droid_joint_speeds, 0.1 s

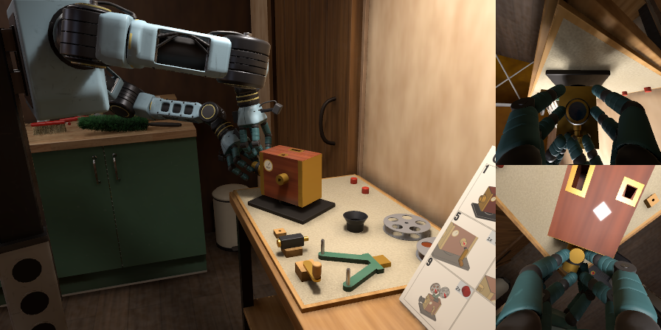R joints 77 30 -91 95 69 -88 -148, 490 -119 143, 10 -14 -99, -83 -56 0, 17, tips 20 -18 132, 19 15 131, -19 9 129, -19 -9 129. L joints 41 20 -66 82 73 -41 -127, 493 -88 85, 17 -75 -64, 97 23 0, 36, tips 19 26 131, 19 -26 131, -19 -27 132, -19 27 131. Torso joints 826. Base. Camera -81 -1028 456, 48 82 -31, 85 -52 -5

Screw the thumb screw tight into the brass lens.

[0.00, -0.02, 0.00, -0.01, 0.00, -0.01, 0.01, 0.99, 0.000, 0.070, -0.040, 0.000, -0.110, -0.050, 0.000, -0.096, -0.049, 0.000, 0.098, -0.050, 0.00, 0.01, 0.00, 0.01, 0.00, 0.00, 0.00, 0.68, 0.000, 0.000, 0.000, 0.000, 0.000, 0.000, 0.000, 0.000, 0.000, 0.000, 0.000, 0.000, 0.000, 0.000, 0.000, 0.00]
